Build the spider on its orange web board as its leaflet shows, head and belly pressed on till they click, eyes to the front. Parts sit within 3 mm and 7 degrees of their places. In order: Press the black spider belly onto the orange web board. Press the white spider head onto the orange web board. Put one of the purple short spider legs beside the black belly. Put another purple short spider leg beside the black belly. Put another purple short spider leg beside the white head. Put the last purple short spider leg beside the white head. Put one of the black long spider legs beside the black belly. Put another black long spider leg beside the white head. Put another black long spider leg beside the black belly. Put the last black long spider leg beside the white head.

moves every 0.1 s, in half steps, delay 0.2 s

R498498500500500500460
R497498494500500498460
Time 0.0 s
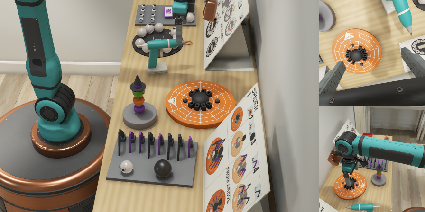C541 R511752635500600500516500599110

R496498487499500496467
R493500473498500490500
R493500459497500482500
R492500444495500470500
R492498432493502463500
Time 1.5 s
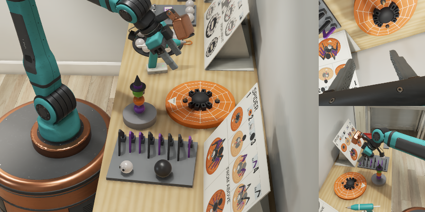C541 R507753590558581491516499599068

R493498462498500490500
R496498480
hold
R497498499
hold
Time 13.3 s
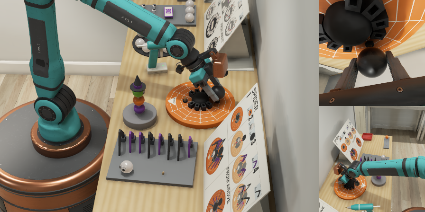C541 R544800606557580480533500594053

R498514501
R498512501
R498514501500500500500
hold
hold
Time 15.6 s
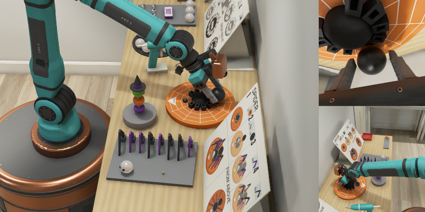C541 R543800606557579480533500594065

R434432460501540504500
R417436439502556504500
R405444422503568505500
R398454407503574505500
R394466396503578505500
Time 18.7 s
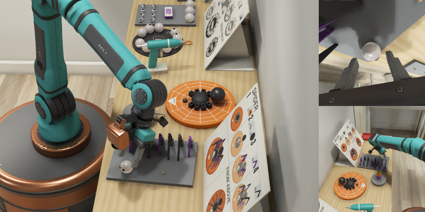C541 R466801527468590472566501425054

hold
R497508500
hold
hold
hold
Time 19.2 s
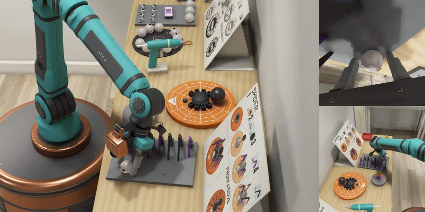C541 R465807526468591473567501425054

hold
R499496501499500499493
hold
hold
R499498501500500500493
hold
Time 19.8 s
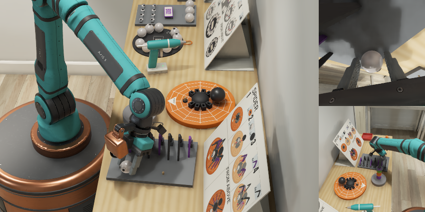C541 R465808526468591472567500425047

R499498501500500500493
hold
R497498503500500500493
hold
hold
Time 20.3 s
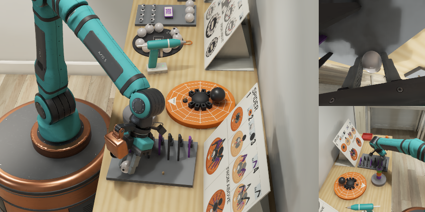C541 R465808526468591472567500425035

R499492501500500500493
R499482501
R500470503
R500456506
R504446517499502501500
R511440536497504503500
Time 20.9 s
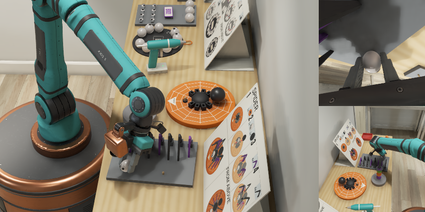C541 R465806526468591472567501425032

R521434561496508504500
R531430586495512506500
R539428602495518506500
R544432612496520505500
R549440618498524503500
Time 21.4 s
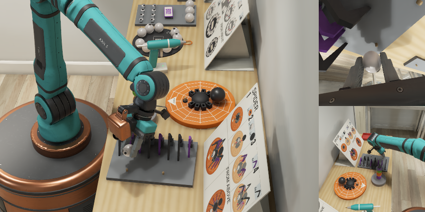C541 R468794534465589472564500423032

R557452625502528501500
R565470628504532498500
R572490629505538492500
R576504627506540490500
R580516624506540492500
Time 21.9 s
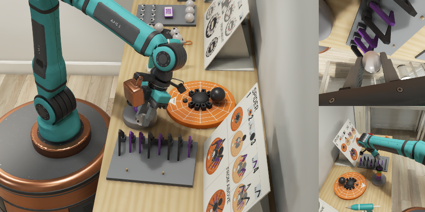C541 R479784558459588476550500413032

R583524624504540495500
R584530622503540499500
R583534621503540499500
R581536620502542499500
R577540615502540498500
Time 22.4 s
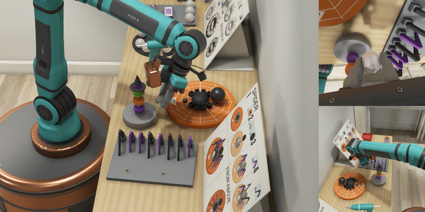C541 R495787582458590489525500403032

R570540603502536498500
R557538583502530500500
R540536559502522500500
R522530536
R511522520
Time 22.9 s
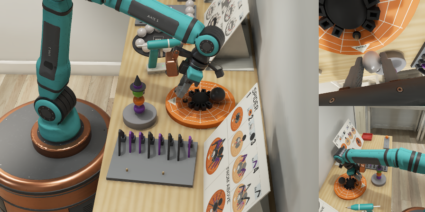C541 R510794604457590500500500400032

R504514508500504498504
R500506504500502498504
R498502500500500500504
R498500500500500500504
hold
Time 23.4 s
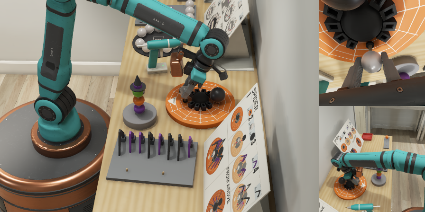C541 R513799608458591503493500400036

R500498500500500500504
hold
hold
R498498502
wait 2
R498498502500500498504
R498500502
R498504502
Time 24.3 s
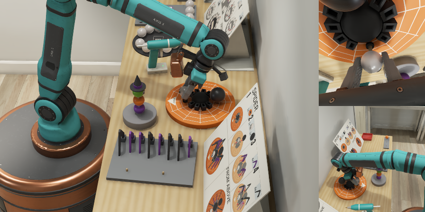C541 R513799608457590503494500400038

R500508502
R500512502
R500512500
R498514500
R498512500
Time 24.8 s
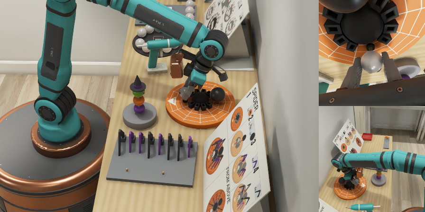C541 R513801608458591503494501400038

R498514502
R498512502
R498512502
R498512502
R498514500
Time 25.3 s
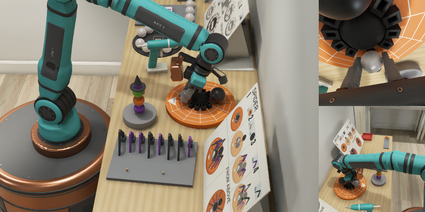C541 R513804608458591503494501400038

R498516500
R498512502
R498508502
R498504502
R498500502
R498496502
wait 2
R498496502500500500511
hold
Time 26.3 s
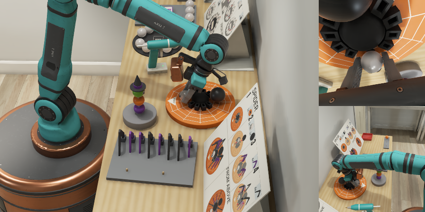C541 R513804608458591503494500400038

hold
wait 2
R498492500
R500482500
R504466496500496500500
R507452490500488500500
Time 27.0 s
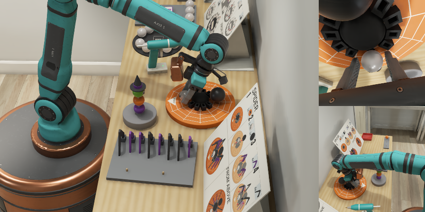C541 R513804608458591503494500400049

R509440475500472500500
R506430462500456502500
R504428444498440504500
R504428430498432504500
R502434415497426506500
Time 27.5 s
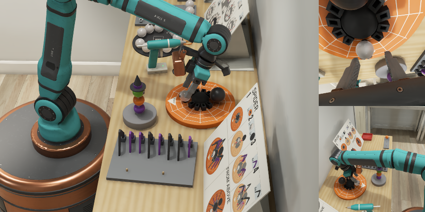C541 R515793604458590496510501401049

R499440403497424505500
R497450390495422507500
R497458378492422507500
R497470373490422508500
R498484374489422507500
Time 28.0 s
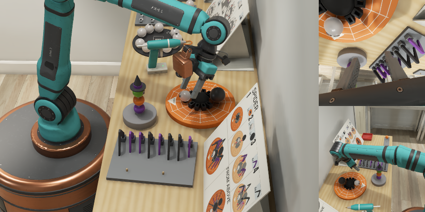C541 R515781586462589474558501418049

R499500378489422506500
R500516383488422505500
R501528395488428503500
R503536409490436503500
R501536431492452501500
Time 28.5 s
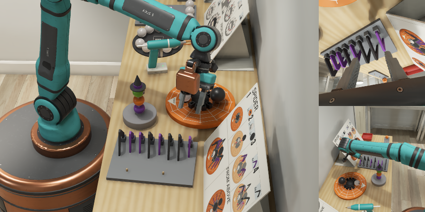C541 R515781561478585453591501459049

R501532454494468500500
R499522476496482499500
R498512488
hold
hold
